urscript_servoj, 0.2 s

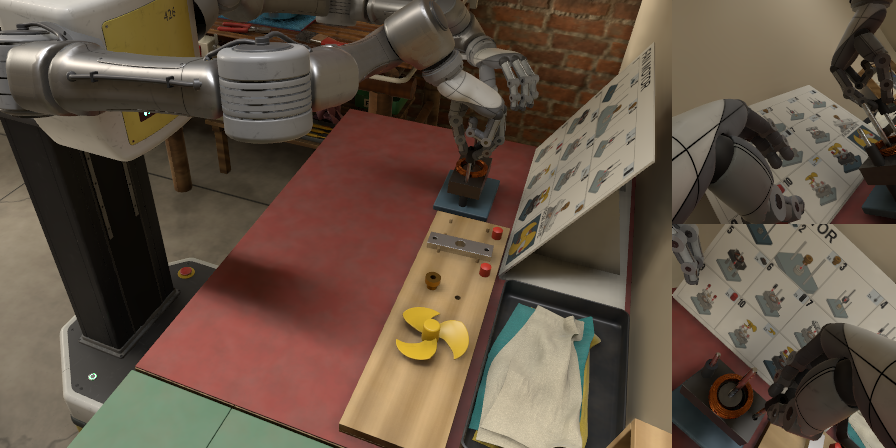R joints 97 26 -86 99 59 -74 90, 660 123 136, 1 -1 -100, 98 17 0, 6, tips 17 38 134, 26 60 135, 6 61 136, -11 46 63. L joints 26 68 -18 102 124 -27 -43, 690 325 119, 45 -58 -69, -54 43 -72, 39, tips 14 -23 134, 25 -79 136, 7 -79 135, -11 -80 132. Torso joints 564. Base. Camera 785 -778 677, -30 72 -63, 92 39 1
servoj([1.6968, 0.4593, -1.4959, 1.7277, 1.0317, -1.2940, 1.5750]) # right
rq_move(241) # right
set_thumb([0.017, 0.038, 0.134]) # right
set_index([0.026, 0.060, 0.135]) # right
set_middle([0.006, 0.061, 0.136]) # right
set_ring([-0.011, 0.046, 0.063]) # right
servoj([0.4481, 1.1904, -0.3138, 1.7751, 2.1715, -0.4759, -0.7577]) # left
rq_move(158) # left
set_thumb([0.014, -0.023, 0.134]) # left
set_index([0.025, -0.079, 0.136]) # left
set_middle([0.007, -0.079, 0.135]) # left
set_ring([-0.011, -0.080, 0.132]) # left
set_torso([0.564])
set_base([0.000, 0.000, 0.0000])

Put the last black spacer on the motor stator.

servoj([1.6919, 0.4581, -1.4984, 1.7263, 1.0265, -1.2914, 1.5758]) # right
rq_move(255) # right
set_thumb([0.015, 0.044, 0.132]) # right
set_index([0.025, 0.057, 0.134]) # right
set_middle([0.007, 0.058, 0.134]) # right
set_ring([-0.011, 0.045, 0.063]) # right
set_base([0.000, 0.000, 0.0003])
